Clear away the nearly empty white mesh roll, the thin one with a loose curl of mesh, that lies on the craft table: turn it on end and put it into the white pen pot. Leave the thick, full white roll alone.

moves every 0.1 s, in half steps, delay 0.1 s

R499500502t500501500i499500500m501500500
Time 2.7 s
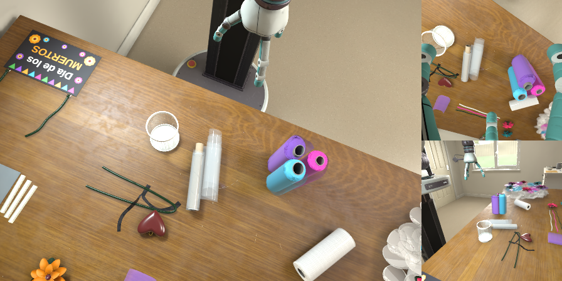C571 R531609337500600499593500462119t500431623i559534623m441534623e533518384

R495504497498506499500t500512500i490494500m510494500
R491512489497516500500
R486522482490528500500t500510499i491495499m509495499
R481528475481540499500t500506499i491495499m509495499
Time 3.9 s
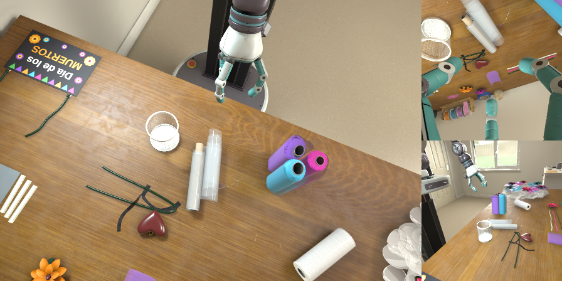C571 R522625323493587450529454416061t500461623i531518623m469518623e529524375

R483532478469552471500
R483534478474554467500
R483536478479554463500
R485536480486554461500
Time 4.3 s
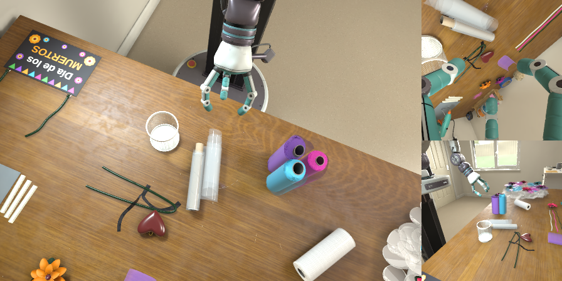C571 R520631318491578439491438422063t500461623i533519623m468519623e527530368

R484536481490554459500
R484536481490554459500
R484540481493554458500
R486542482493554458500
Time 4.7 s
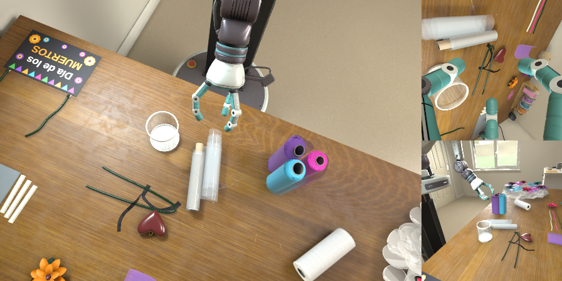C571 R517639314489576437445442440063t500461623i533519623m467519623e525538361

R487542484496554458500
R487544484500554458500
R487546484507554459500
R489550485513554460500
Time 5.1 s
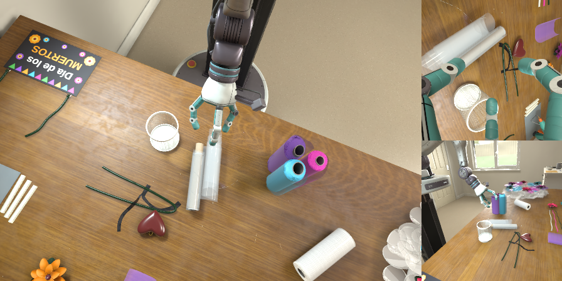C571 R514649310489579440412464469063t500461623i533519623m467519623e523547356

R489550487515550464500
R490552490516546470500
R493546493512538476500
R495536497507528483500
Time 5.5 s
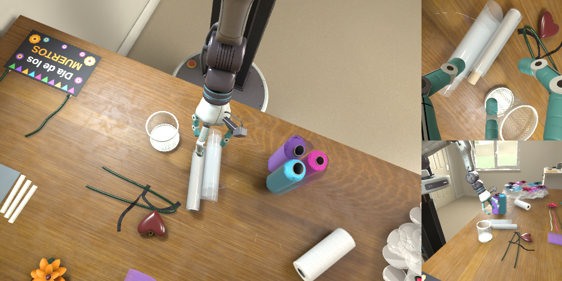C571 R512660307490588453401489499063t500461623i533519623m467519623e522555352

R496522499503516490500
R496510502
hold
R499498502500500500500
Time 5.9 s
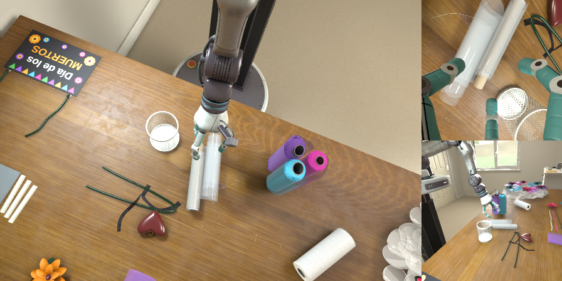C571 R512664306491589456401495510063t500461623i533519623m467519623e521559351

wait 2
R498498503
hold
R496500502
R493506500503500500500
R486512495508500499500
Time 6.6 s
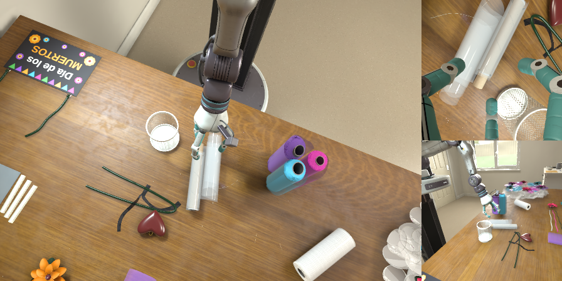C571 R512665306491589456401495510063t500461623i533519623m467519623e521560350

R478524489516502499500
R472534488520502497500
R470542486522502496500
R474544489522500496500
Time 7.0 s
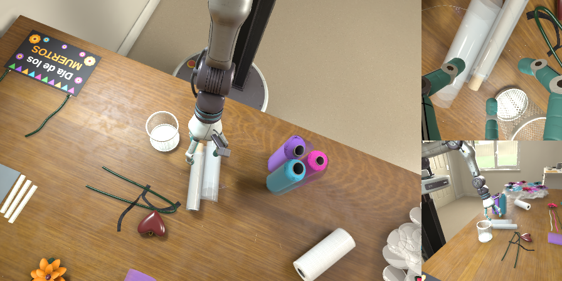C571 R508669304492593465401495510063t500461623i533519623m467519623e519565349

R481544492518500496500
R488542496512500496500
R494538498507502497500
R500534500504500498500
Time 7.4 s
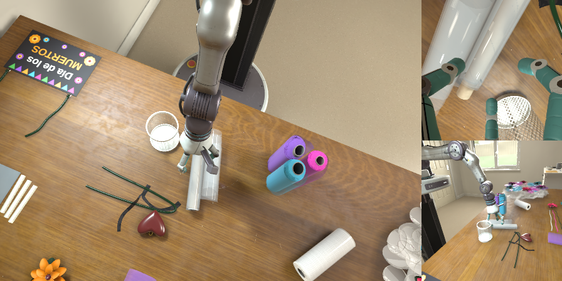C571 R504679302494597478401496510063t500461623i533519623m467519623e517577348

R503528502
R503522502500500500500
R500516503
R499510502
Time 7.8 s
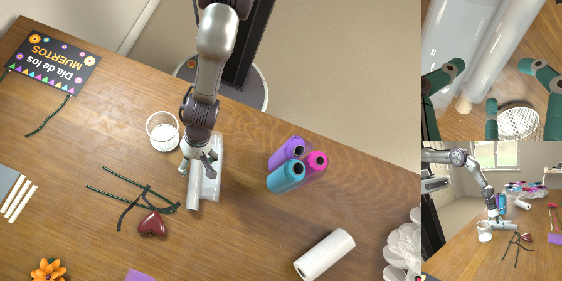C571 R505686302495598480401497510063t500461623i533519623m467519623e517585348

hold
hold
R498500503
Rt500510500i492495500m508495500
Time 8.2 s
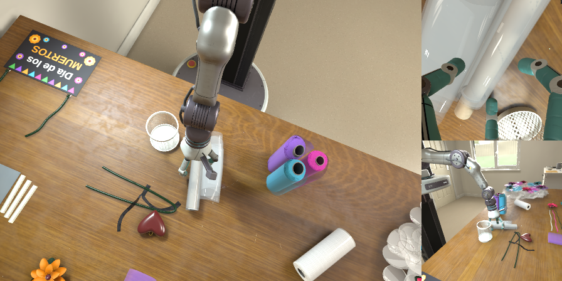C571 R505686302495598480401497510064t500461623i533519623m467519623e517585348

Rt500512500i490494500m510494500
R496502502t500512500i490494500m510494500
Rt500505500i497498500m502499500
Rt500506498i493496498m507496498
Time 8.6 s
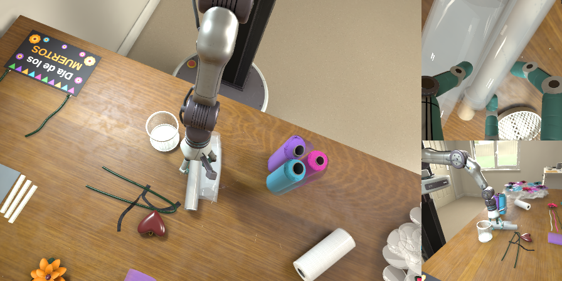C571 R505687302495598480401497510046t500470624i525515624m475515624e517585348

Rt500508498i491495497m509495497
hold
hold
hold
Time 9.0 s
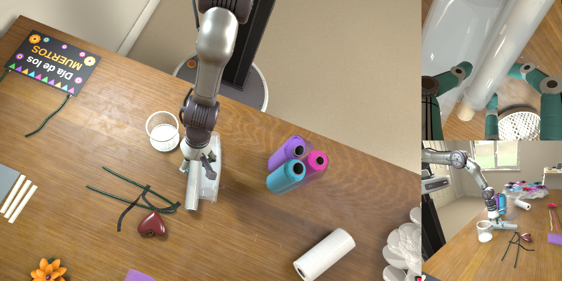C571 R505687302495598480401497510042t500470623i523513623m477513623e517586348

hold
R498484503
R498466503
R498444503497500500500
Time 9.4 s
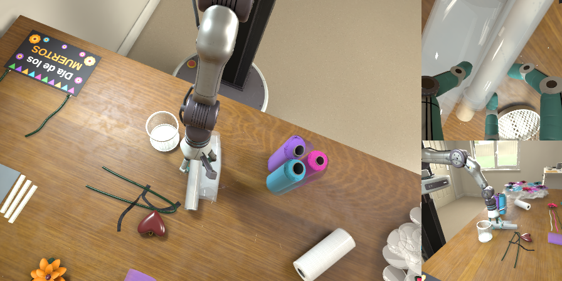C571 R505685302495598480401497510041t500470624i522513622m478513622e517585348

R498424503494496501500
R498406503488486506500
R498394503482474512500
R495394507475456521500
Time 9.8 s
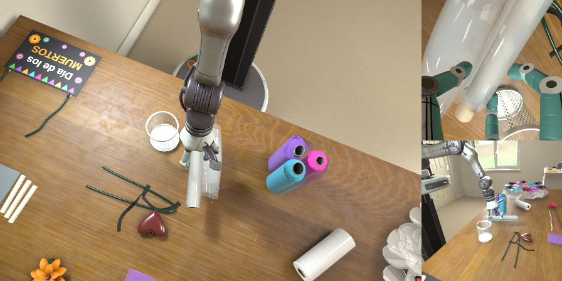C571 R505668302493596473400494504041t500470624i522513622m479512622e517569349

R493402510472442529500
R489412512472438539500
R486422512474438543500
R484430516476440547500
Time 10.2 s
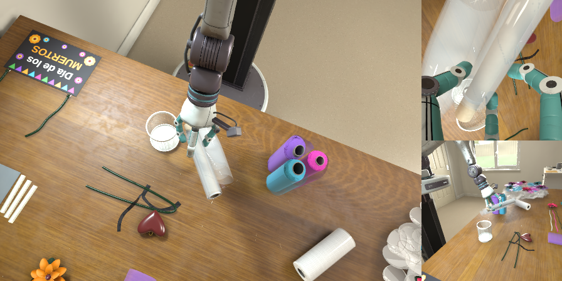C571 R503646303486585449414464464040t500470624i522513622m479512622e518547357

R480436518480442552500
R477442518487444557500
R476448520493446559500
R472454522498448562500
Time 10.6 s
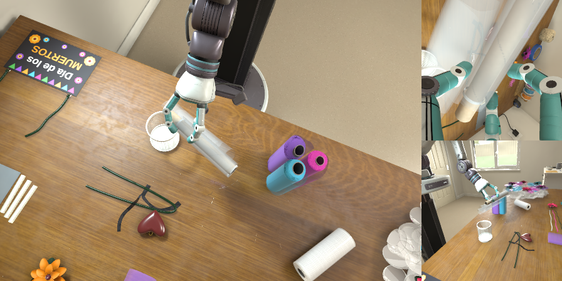C571 R500635306480573435448435444040t500470624i522513622m479512622e517541361

R472462522502448563500
R471472524503452566500
R472480522503454568500
R472488522503456568500
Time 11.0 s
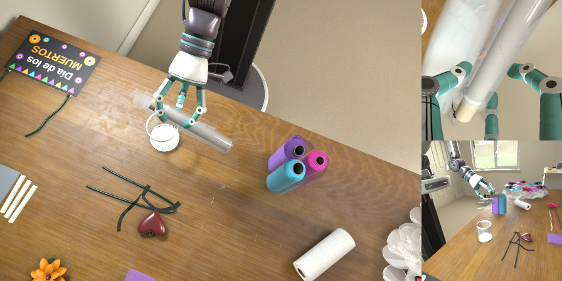C571 R494627311472561426512426434040t500470624i522513622m479512622e515537365

R473494520505460569500
R475500519505462572500
R477504518507464573500
R481506516508468572500
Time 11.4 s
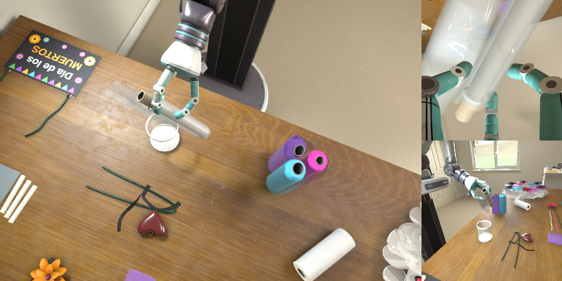C571 R489627314465548420563448442040t500470624i522513622m479512622e510542363

R484508513511470571500
R487508511511474564500
R491508509510478556500
R494510505507486539500
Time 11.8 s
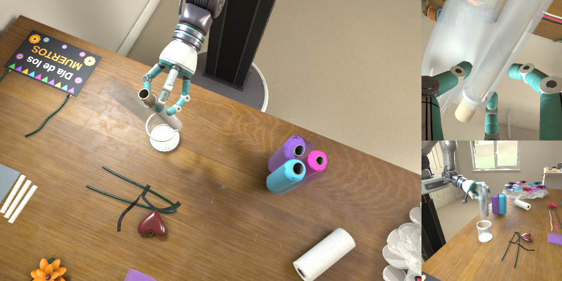C571 R487628316461538416586484452040t500470624i522513622m479512622e508548360

R495512504504492525500
R498508503501496513500
hold
hold
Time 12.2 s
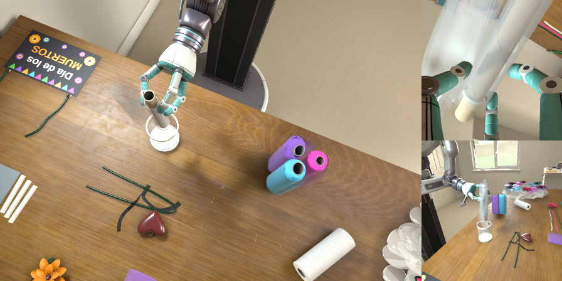C571 R486630316460534415590500457040t500470624i522513622m479512622e506554358

hold
hold
R498498503
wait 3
R499510504503500500500
R503522507
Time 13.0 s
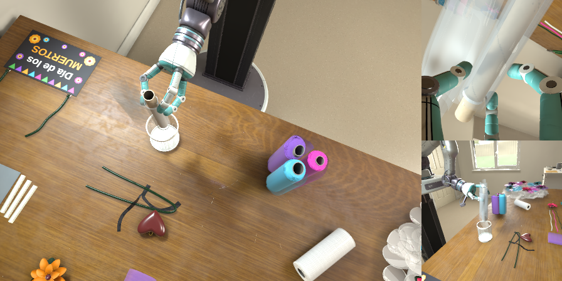C571 R486630316460534415590500457040t500470624i522513622m479512622e506554358

R505536506504498501500
R507546505507498500500
R505550506507498500500
R505552506
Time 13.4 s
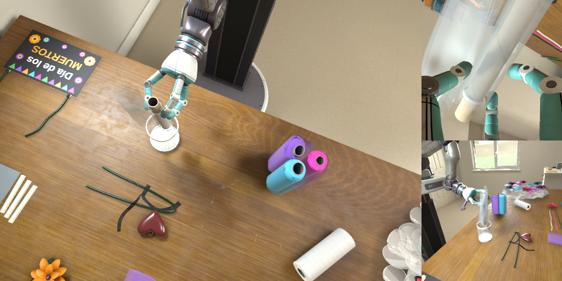C571 R488639317461538416591502458040t500470624i522513622m479512622e505562355

R504552505
R500552503501500498500
R500550503
R500548503
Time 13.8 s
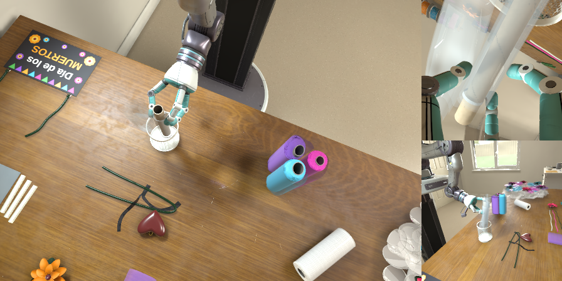C571 R488649317461539416591502459040t500470624i522512622m479512622e505570353

R500538503500500500500
R499530502
R499522502
R499518502
